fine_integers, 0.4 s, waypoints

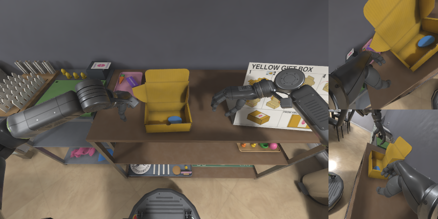R 425 -232 972, -8 30 -95, 32 91 26, 41, tips 15 19 125, 21 74 126, 4 75 125, -12 74 122, -27 77 110. L 432 158 953, 0 0 -100, -99 16 0, 58, tips 15 -10 124, 24 -83 125, 6 -83 125, -10 -40 66, -22 -39 59. Base. Head 0 49. Camera 84 0 1395, 63 0 -77, 1 -100 0
42540,-23225,97153,-4715,-29413,-4382,4072,1505,1888,12460,2081,7423,12559,446,7497,12522,-1215,7448,12154,-2731,7677,10962,43222,15847,95318,-20372,23907,35,5760,1488,-1044,12421,2397,-8274,12549,625,-8333,12523,-1014,-3994,6564,-2161,-3884,5938,0,0,0,64,8535

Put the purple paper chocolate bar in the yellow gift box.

42469,-23141,97235,-4714,-29423,-4367,4111,1478,1858,12447,2088,7490,12569,400,7580,12455,-1213,7454,12151,-2714,7627,10880,43001,26741,97133,-19163,24875,33,5753,1500,-1087,12420,2394,-8294,12550,622,-8386,12525,-1019,-3985,6563,-2141,-3930,5925,9,-7,1,40,8519
